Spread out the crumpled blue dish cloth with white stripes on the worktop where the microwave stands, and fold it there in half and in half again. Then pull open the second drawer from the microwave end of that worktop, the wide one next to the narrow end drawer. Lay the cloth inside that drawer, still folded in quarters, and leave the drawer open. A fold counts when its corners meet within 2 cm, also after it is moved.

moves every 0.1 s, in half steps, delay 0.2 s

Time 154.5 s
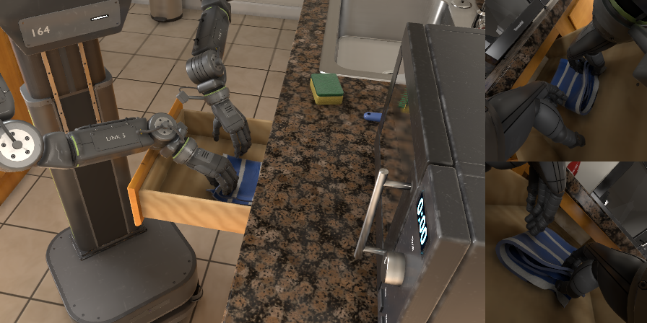C542 R492688445528596492593471476020t513524604i518556605m504557604r489553603l476554592e396634414 L494681473497600502430497571068t513501604i518421605m503421606r490420602l476419589e484615562

Rr500498499
Rl500499500
R501496498503500512500m500499500r500498500
R501494498507500526500i500499500
R504490498510500539500
R504490498512500543500l501499500e543478501
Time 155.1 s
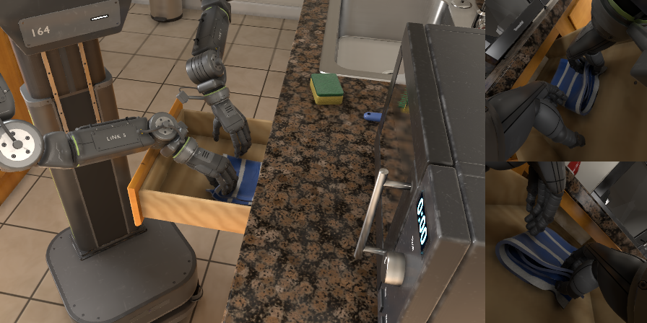C542 R492688445523597493594476475020t513524604i518556605m504556605r489551603l476553592e398633414 L494681473497600502430497571068t513501604i518421605m503421606r490420602l476419589e484615562

R502492501509500533500e531486507
R500494503e517496508
hold
hold
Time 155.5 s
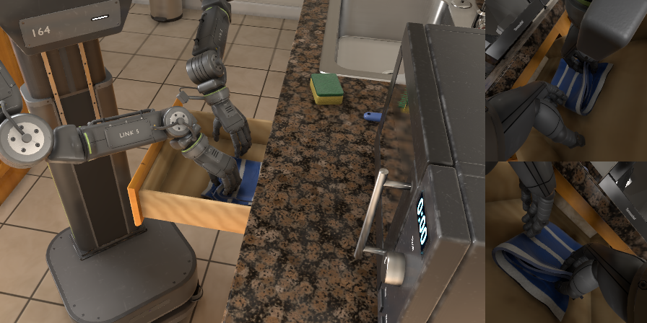C542 R492687445506600498596494474019t513524604i518555605m504556605r489551603l477552592e402630413 L494681473497600502430497571068t513501604i518421605m503421606r490420602l476419589e484615562

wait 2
Rt500502500i500499500m500499500
R500498500t501506498i500497499m500498499
R503498500t501511497i500494499m500496499
R504500498t501510497r500499500
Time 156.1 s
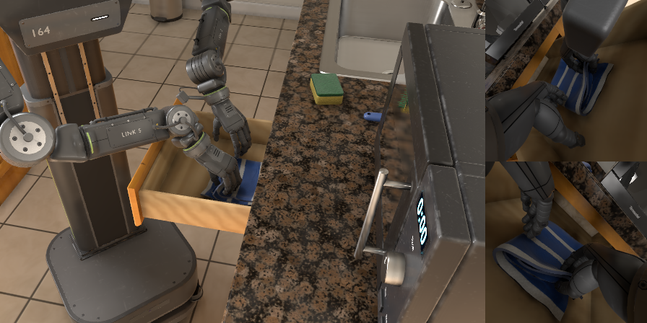C542 R492687445504600499597496474018t513525604i518555605m504556605r489551603l477552592e403630414 L494681473497600502430497571068t513501604i518421605m503421606r490420602l476419589e484615562

R503500500i500496499
Rt500506499i500496499m500498500r500498500l500499500
Rl500498500
Rm500497499
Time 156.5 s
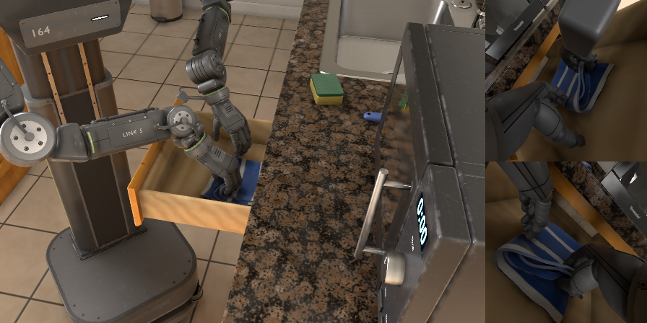C542 R493687445504600499597496474009t514531603i518551605m504553605r489550603l477552592e404630414 L494681473497600502430497571068t513501604i518421605m503421606r490420602l476419589e484615562

Rt500507498i500495499r500498500l500498500
Rm500497499
hold
Rm500497500l500499500
R497498500t500507498r500499499
R497490500i499495498m500497499
R497484500t500508498r500498500l500499500
R497476500i499494498m500497499
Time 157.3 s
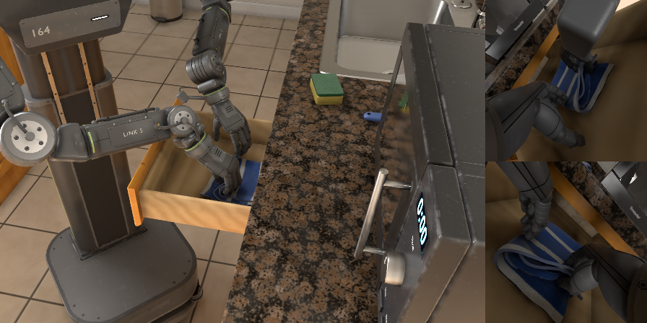C542 R493687445504600499597496474007t514532603i518551605m503552605r489548602l477549592e404630414 L494681473497600502430497571068t513501604i518421605m503421606r490420602l476419589e484615562

R497476500
R497480500t500508497m500497499
Rl500499500
hold
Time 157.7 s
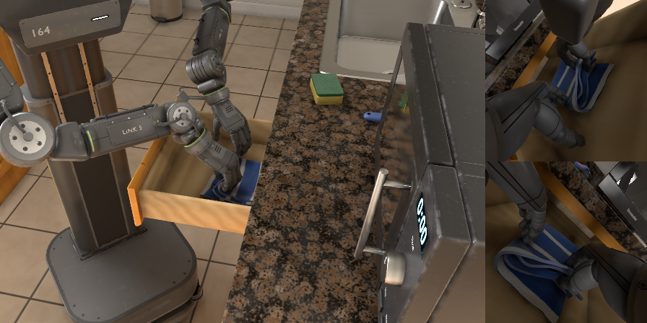C542 R493684445504600499597496474006t513532603i517551605m503551605r489546603l477548592e404629413 L494681473497600502430497571068t513501604i518421605m503421606r490420602l476419589e484615562

hold
hold
R500484503 L497498507
R502470504 L494498513
R501460506500502500500 L491498518
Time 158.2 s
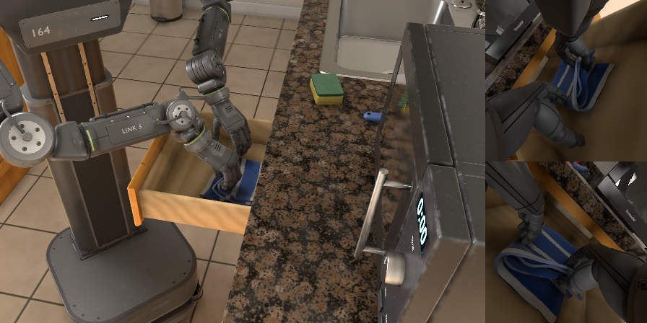C542 R493683445504600499597496474006t513532603i517551605m503551605r489546603l477547592e404629413 L494681473497600502430497571068t513501604i518421605m503421606r490420602l476419589e484615562

R497460507 L488500521
R494466508500506500500 L488500521e499480514
R488472508500508500500 L488498521
R484478508500508500500
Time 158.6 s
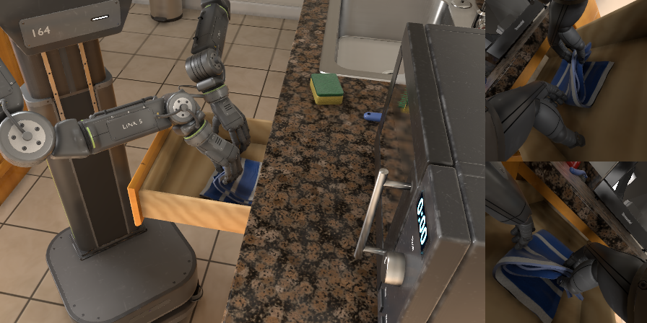C542 R493678446503600499596496474006t513532603i517551605m503551605r489546603l477547592e404628412 L493681476497600502430497571068t513501604i518421605m503421606r490420602l476419589e483613564

R479484507500510500500
R479490507500510500500
R479494507500510500500
R481500505500510500500
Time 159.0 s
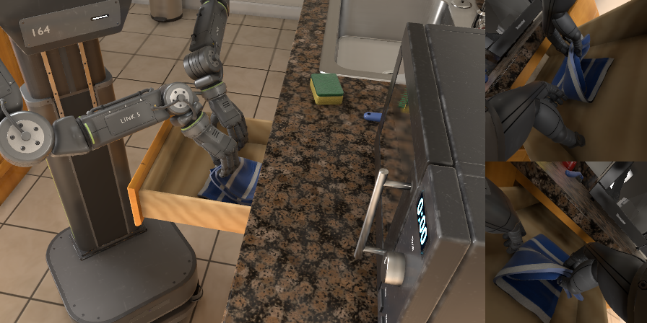C542 R491674447503600499595496470006t513532603i517551605m503551605r489546603l477547592e404628412 L492681478497600502430497571068t513501604i518421605m503421606r490420602l476419589e483611565

R482502503500510500500
L499500502
hold
hold
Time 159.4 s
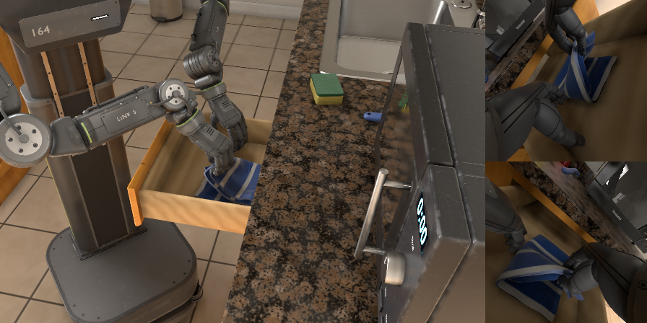C542 R488674447503600499593496464006t513532603i517551605m503551605r489546603l477547592e402630413 L492681478497600502430497571068t513501604i518421605m503421606r490420602l476419589e483611565

hold
L497498500
R496500502
R493508502
R488516503e495502496
R486522502
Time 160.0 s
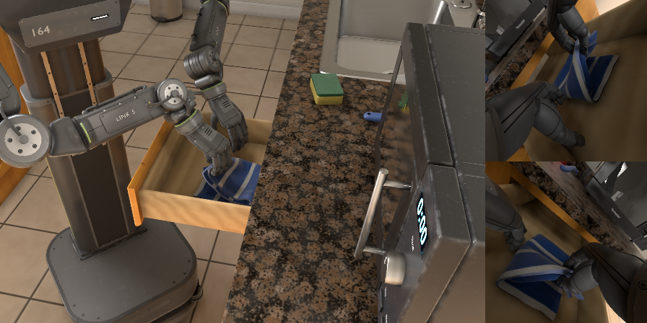C542 R488675448503600499593497463006t513532603i517551605m503551605r489546603l477547592e402630413 L492681478497600502430497571068t513501604i518421605m503421606r490420602l476419589e483611565

R485526503
R485528503
R486528502
R488526503
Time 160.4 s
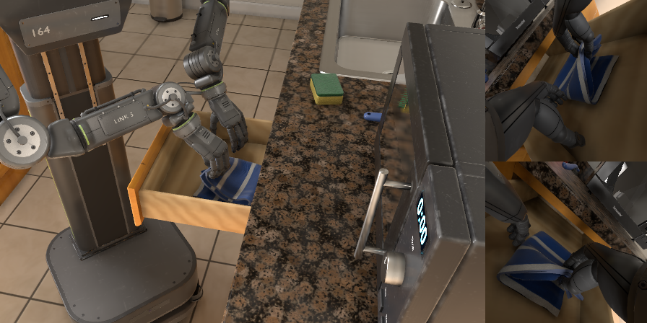C542 R486678448503600499593497463006t513532603i517551605m503551605r489546603l477547592e401631413 L492681478497600502430497571068t513501604i518421605m503421606r490420602l476419589e483611565

R489526501
R490520503
hold
hold
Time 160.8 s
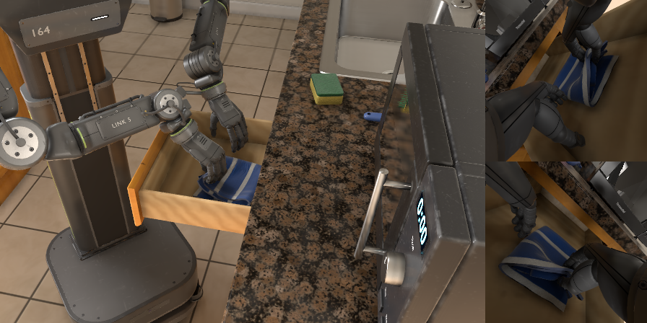C542 R485682448503600499593497463006t513532603i517551605m503551605r489546603l477547592e399632414 L492681478497600502430497571068t513501604i518421605m503421606r490420602l476419589e483611565

R497500500
hold
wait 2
R498496499 L504478495
R500494500 L513458490
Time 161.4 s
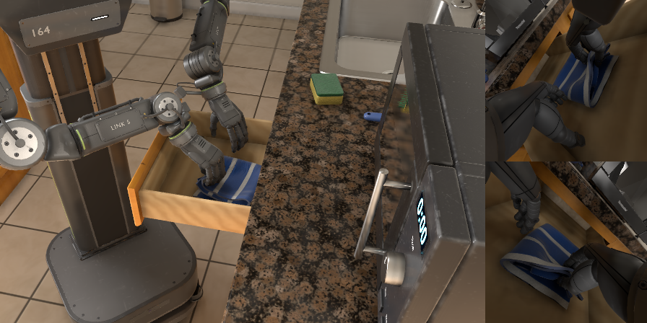C542 R484684448503600499593497463006t513532603i517551605m503551605r489546603l477547592e398633414 L492681478497600502430497571068t513501604i518421605m503421606r490420602l476419589e483611565

R500490500 L520444491
R503488500 L524442496
R504484501 L523448503
R507480501 L522456510
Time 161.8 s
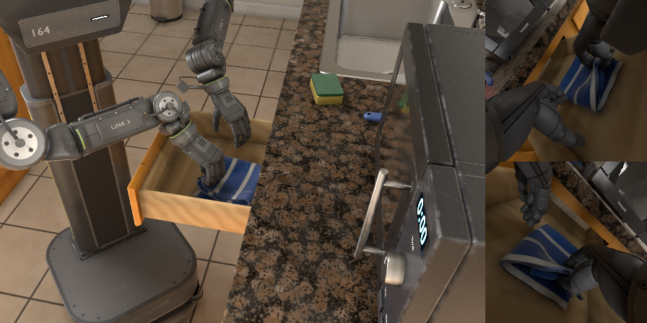C542 R485683448503600499593497463006t513532603i517551605m503551605r489546603l477547592e399632414 L494674477497600502430497571068t513501604i518421605m503421606r490420602l476419589e488608565

R510474503 L522466520
R515470504 L521474532
R519468508 L521482547e458456543
R521470509 L520486565e364496561
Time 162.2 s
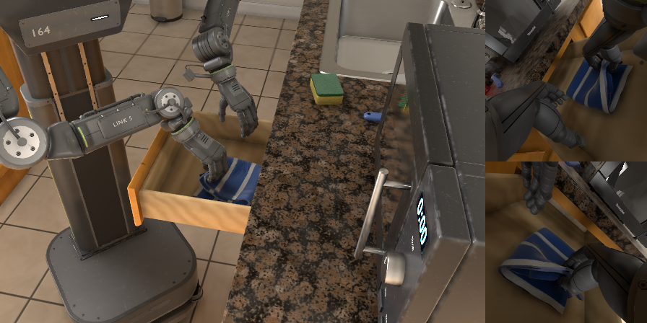C542 R486679448503600499593497463006t513532603i517551605m503551605r489546603l477547592e400631414 L498669480497600502430496571068t513501604i518421605m503421606r490420602l476419589e491600567

R521472512 L519488585e272536558
R520476513 L518488593e242552534
R522478517 L511490576e300540509
R525482520 Le383522496
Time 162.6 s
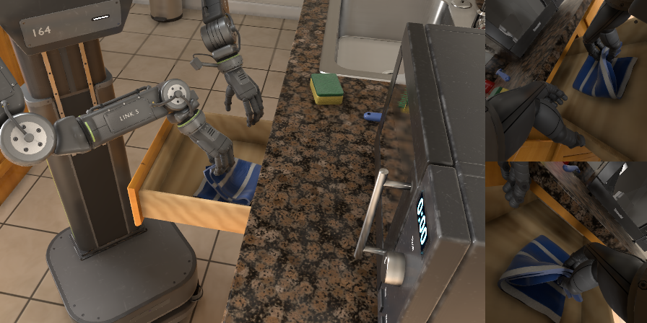C542 R490676450503600499593497463006t513532603i517551605m503551605r489546603l477547592e403630415 L501667489496600502430496571068t513501604i518421605m503421606r490420602l476419589e476600574

R528484522 L502500520
R531488522
R522490517
L497498500
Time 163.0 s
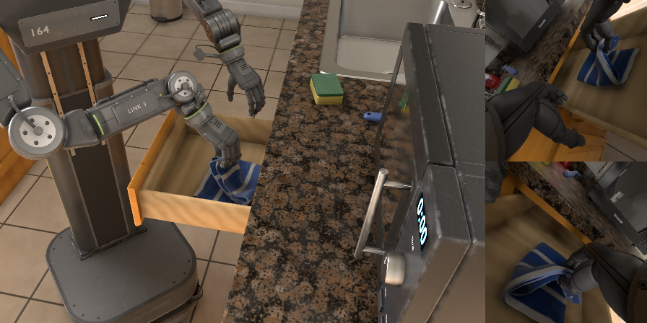C542 R494673453503600499593497463006t513532603i517551605m503551605r489546603l477547592e408629419 L503666497497600502430497571068t513501604i518421605m503421606r490420602l476419589e451605575

hold
hold
hold
hold
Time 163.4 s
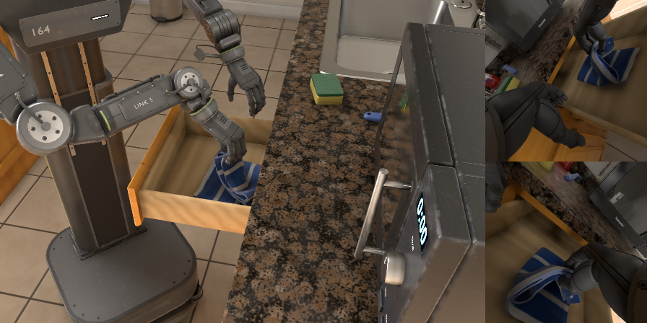C542 R496672454503600499593497463006t513532603i517551605m503551605r489546603l477547592e410628420 L503666497497600502430497571068t513501604i518421605m503421606r490420602l476419589e450605575

R496512505
R492522507
R491530505e496506505
R488530503
R484528498498500499500
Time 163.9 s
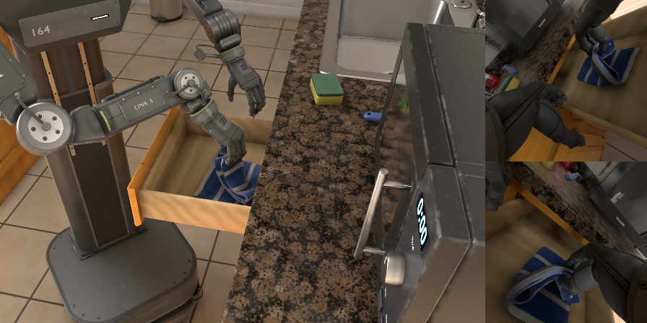C542 R496674455503600499593497463006t513532603i517551605m503551605r489546603l477547592e409629421 L503666497497600502430497571068t513501604i518421605m503421606r490420602l476419589e450605575

R479526491498500496500e474520500
R471522485e460528502
R467520481498500493500
R463518476498500493500
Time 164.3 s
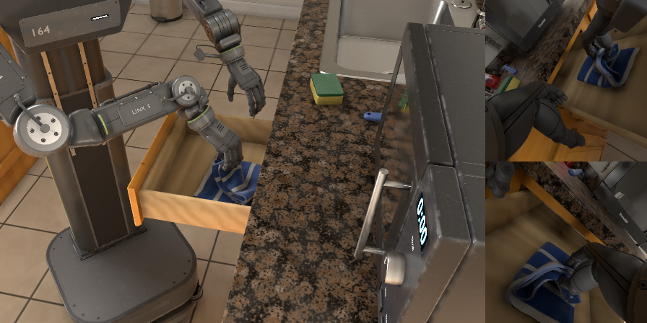C542 R494678455504600498593496463006t513532603i517551605m503551605r489546603l477547592e408630421 L503666497497600502430497571068t513501604i518421605m503421606r490420602l476419589e450605575

R463518476498500493500
R464518471498500493500
R466518473497500495500
R473512479
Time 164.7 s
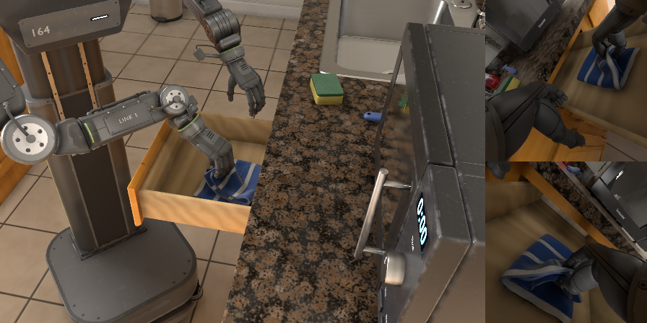C542 R489681451507600497593492463006t513532603i517551605m503551605r489546603l477547592e400634419 L503666497497600502430497571068t513501604i518421605m503421606r490420602l476419589e451605575

hold
hold
R497500498
hold
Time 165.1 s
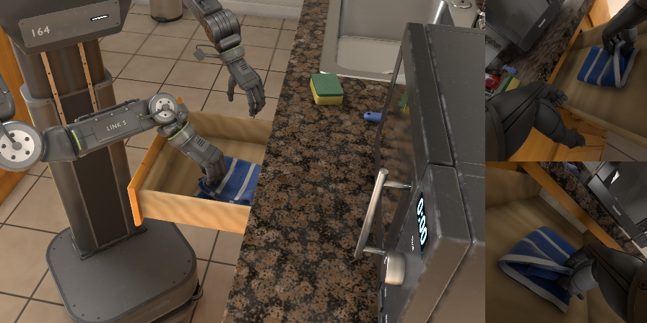C542 R485683448509599496592490463006t513533603i517551605m503551605r489546603l477547592e395635416 L503666497497600502430497571068t513501604i518421605m503421606r490420602l476419589e451605575

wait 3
R497500498
hold
hold
R498498499
hold
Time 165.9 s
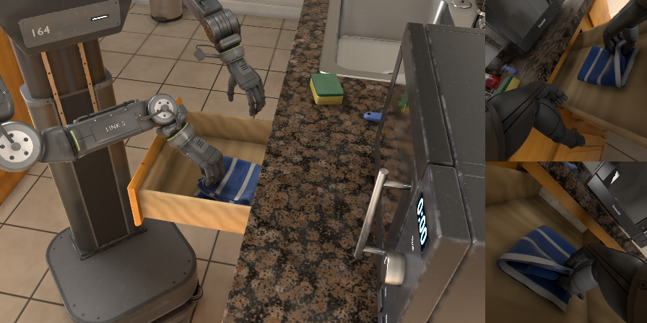C542 R485684447509599496592490463006t513533603i517551605m503551605r489546603l477547592e395635416 L503666497497600502430497571068t513501604i518421605m503421606r490420602l476419589e451605575

hold
R495506493503500502500
R493512487503500505500
R491516483504500508500
R492514484
R495512491502500504500
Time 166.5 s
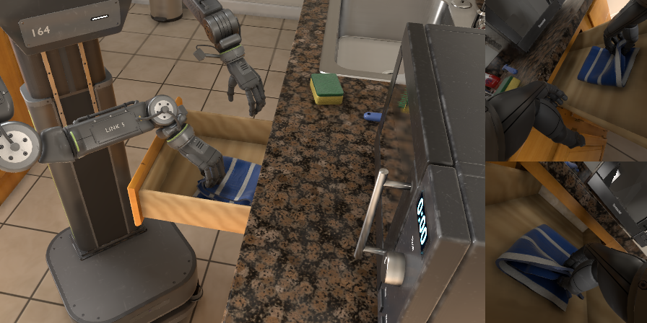C542 R484684447508600496593491463006t513533603i517551605m503551605r489546603l477547592e395635416 L503666497497600502430497571068t513501604i518421605m503421606r490420602l476419589e451605575

R497508495
R496506499500500503500t500501499i500499499m500502500r500505500l499506501
R497502500502500504500t500488501i501510501m500511501r500511500l500512501
R496500502503500505500t500479502i501517501m500515501r500520500l499519500
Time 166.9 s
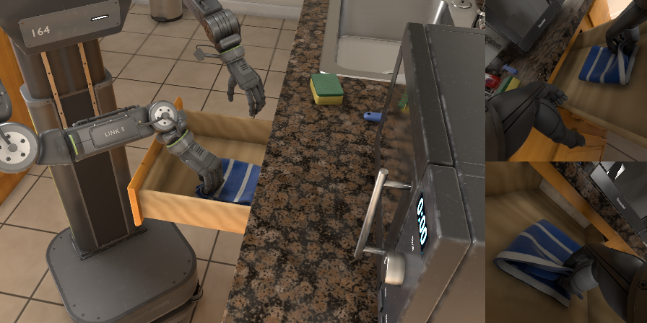C542 R483686445505600498593494463006t513532603i517551605m503551605r489546603l477547592e394635415 L503666497497600502430497571068t513501604i518421605m503421606r490420602l476419589e451605575

R494500501503500505500t500479501i500517500m500515500
R494498501502500507500t500487500i500513499r500512499l501511499
R493498502502500507500i500509499l501507499
R493498502502500507500t500499500
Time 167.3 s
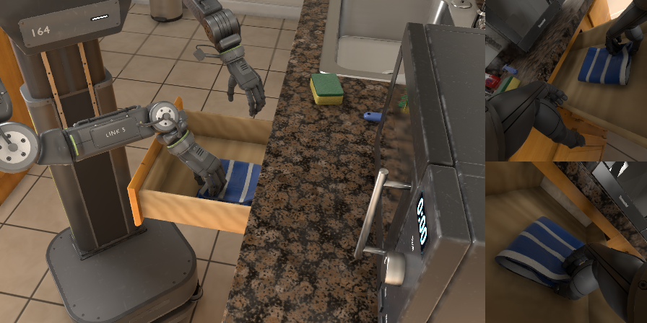C542 R483687445502600499593497463041t513512605i518567605m503566605r489565603l476566592e395635415 L503666497497600502430497571068t513501604i518421605m503421606r490420602l476419589e451605575

R490498503504500508500i500499500
R490496503504500508500i500496500
R489496504504500508500
hold
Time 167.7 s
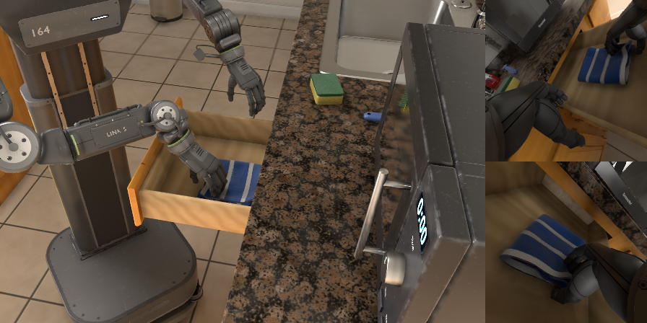C542 R482687445498600500593502463048t513510605i518572605m503569605r489569602l477571592e395634415 L503666497497600502430497571068t513501604i518421605m503421606r490420602l476419589e451605575

R493498502i500498501
Ri500499501
hold
hold
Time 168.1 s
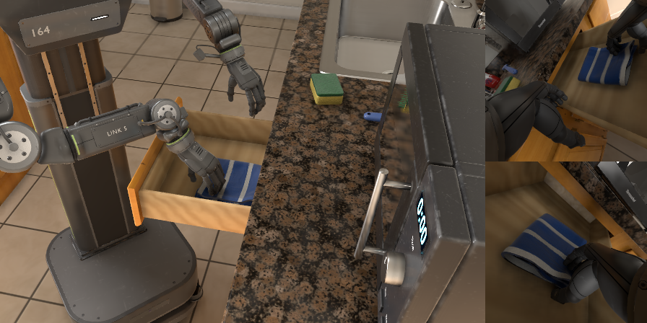C542 R481686446495600502593505463046t513510605i518569605m503569605r489569602l477571592e396634415 L503666497497600502430497571068t513501604i518421605m503421606r490420602l476419589e451605575

R497490500 Lt500502500i500498501m500497500r500498500l500498499
R498478499t500497500i500503499m500503500r500503500l500503500e506492489 Lt500508499i500492500m500492499r500493500l500494497
R497456498t500491500i500509499m500508500r500509500l500505500e508486483 Lt500509499i500492500m500490500l500493496
R497436495t500486500i500514500m500514501r500513500l500509498 Lt500507499i500494499r500494500
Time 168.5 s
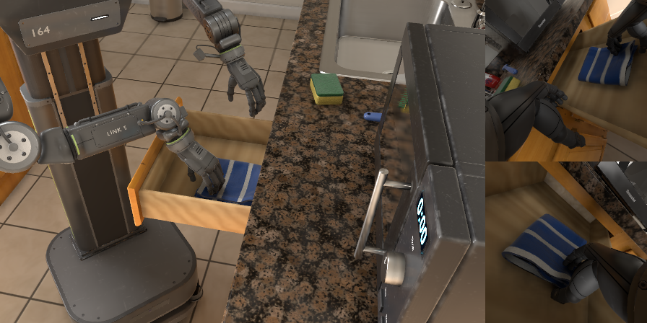C542 R481685446495600502593505463047t513510605i518569606m503570605r489569602l477572592e396634414 L503666497497600502430497571074t513504604i518417605m503417606r490417602l476417588e451605575

R496414492t500483499i500515500m500517500r500514500l500511495 Lr500496500l500498499
R496400486m500513500r500513500l500511495e525450446 Lr500497500
R495402478t500493499i500506499l500507497e536424423
R491414470498498499500l499505497e534406412
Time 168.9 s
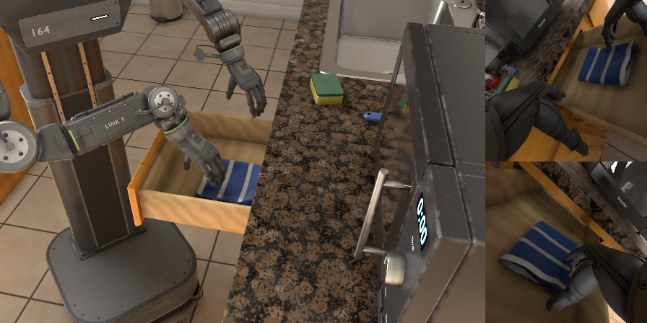C542 R480674445496600502593505463081t512492604i518587605m503587605r489586602l477583588e397631410 L503666497497600502430497571081t513511603i518411604m503410606r490410602l476413586e451605575

R485428455498494496500e517402408
R477438438496492492500e487414413
R471448421496486486500e452430416
R464456404495482481500e420444421
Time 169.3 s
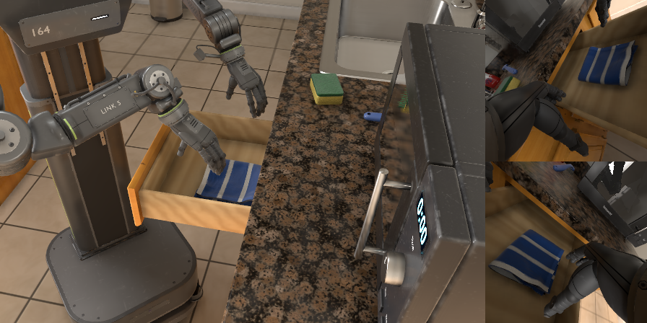C542 R479661439498600500594502465081t512490603i518588605m503590605r489590602l476588586e400617396 L503666497497600502430497571081t513511603i518411604m503410606r490410602l476412586e450605575

R459466391495478478500e394458428
R459476388493478477500e383470442
R469484414494482482500e408482462
R480492448e444490481
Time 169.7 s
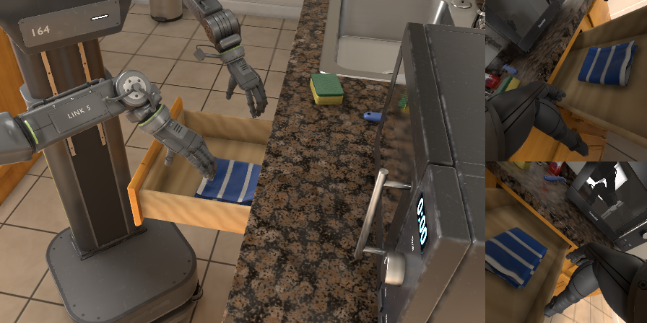C542 R475656425507600498596493474081t512490603i518588605m503590605r489590602l476588585e391610387 L503666496497600502430497571081t513511603i518411604m503410606r490410602l476412586e450605575

hold
hold
hold
hold
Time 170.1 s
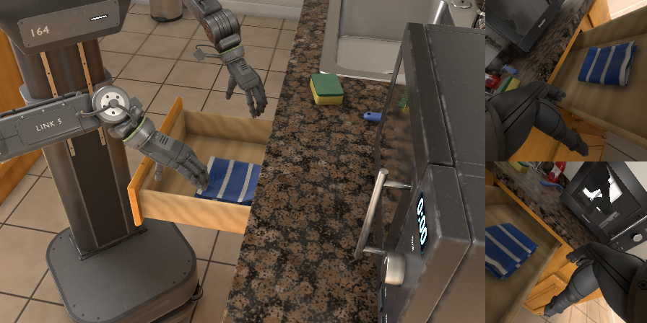C542 R472655416513599497597486480081t512490603i518588605m503590605r489590602l476588585e379608382 L503666497497600502430497571081t513511603i518411604m503410606r490410602l476412586e451605575

R520504529499488494500
R540510555500476490500
R555516575500468487500
R557522579498466486500e554520525
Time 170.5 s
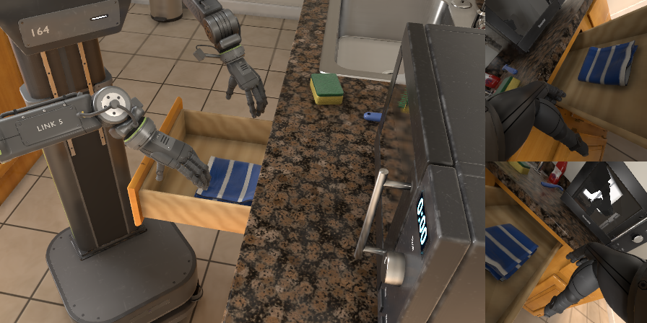C542 R475655419515599497598484485081t512490603i518588605m503590605r489590602l476588585e381609383 L502666496497600502430497571081t513511603i518411604m503410606r490410602l476412586e451605575

R552528572500470487500e550520527
R544532561499474489500
R535538546499482492500
R525544533
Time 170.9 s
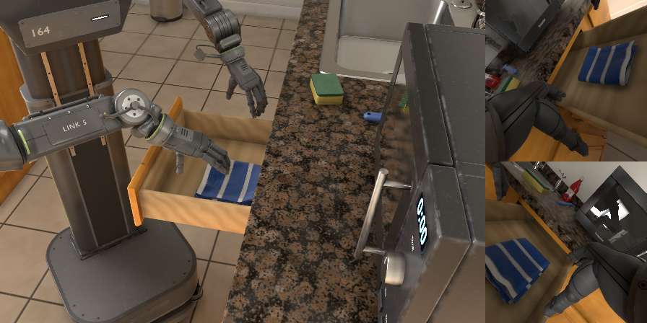C542 R484660431522598500598478501081t512490603i518588605m503590605r489590602l476588585e389612387 L503666497497600502430497571081t513511603i518411604m503410606r490410602l476412586e451605575

R517554524
R511562519
R506566512
R504566508
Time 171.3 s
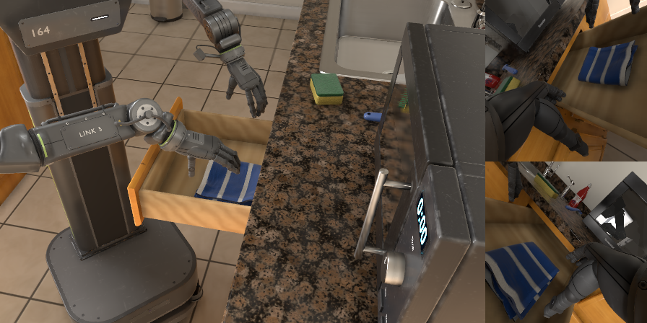C542 R487666435524597501597476506081t512490603i518588605m503590605r489590602l476588585e392615391 L503666497497600502430497571081t513511603i518411604m503410606r490410602l476412586e451605575

R500560503
R499550502
R499534502e501510511
Re502502504
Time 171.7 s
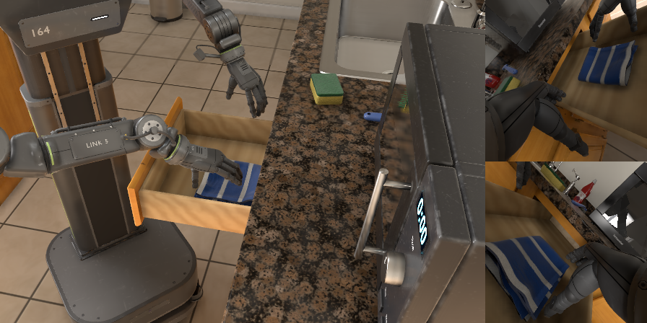C542 R488677436524597501597476506081t512490603i518588605m503590605r489590602l476588585e392622396 L503666497497600502430497571081t513511603i518411604m503410606r490410602l476412586e451605575

hold
hold
hold
hold
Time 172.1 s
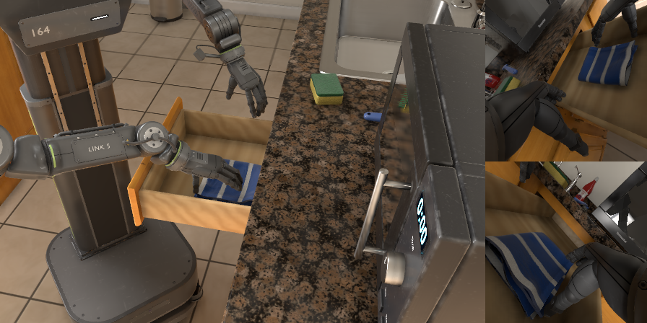C542 R488680436524597501597476506081t512490603i518588605m503590605r489590602l476588585e393622397 L503666497497600502430497571081t513511603i518411604m503410606r490410602l476412586e451605575

R496508502
R495518503
R495526503
R496528502
R497526500
R499524502
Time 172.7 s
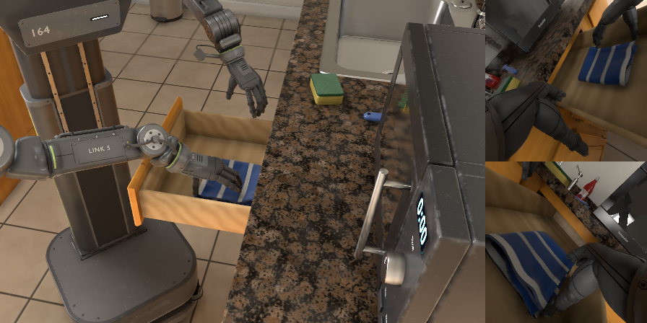C542 R488682436524597501597476506081t512490603i518588605m503590605r489590602l476588585e392624399 L503666497497600502430497571081t513511603i518411604m503410606r490410602l476412586e451605575

R499518502
hold
hold
hold
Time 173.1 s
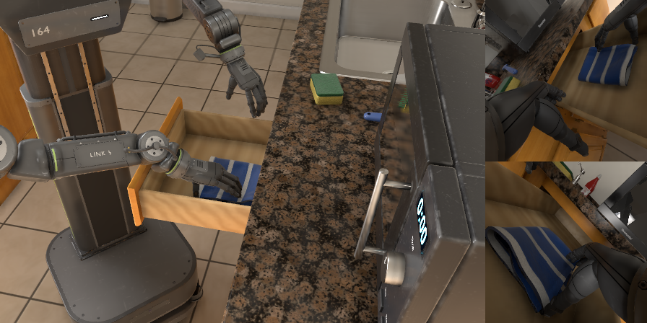C542 R488686437524597501597476506081t512490603i518588605m503590605r489590602l476588585e392625400 L503666497497600502430497571081t513511603i518411604m503410606r490410602l476412586e451605575

hold
R497502500
R499504502t501500500
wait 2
R499498502
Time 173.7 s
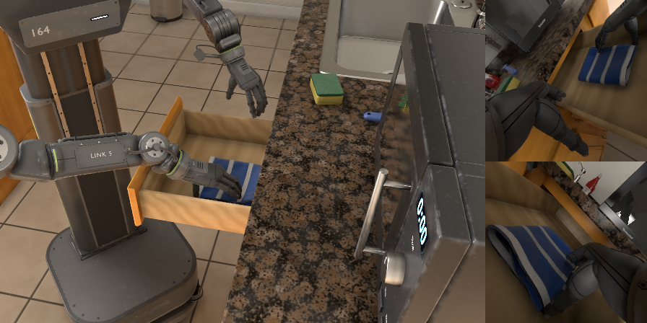C542 R488687437524597501597476506081t512489603i518588605m503590605r489590602l476588585e392626400 L503666497497600502430497571081t513511603i518411604m503410606r490410602l476412586e451605575

R497492500
R498480499
R497466498
R497450498
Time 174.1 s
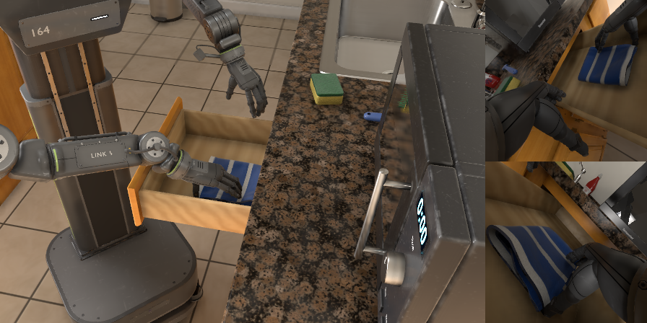C542 R488686437524597501597476506081t513489603i518588605m503590605r489590602l476588585e392626400 L503666497497600502430497571081t513511603i518411604m503410606r490410602l476412586e451605575

R495436496
R492416494e501458460
R490400490
R487400487
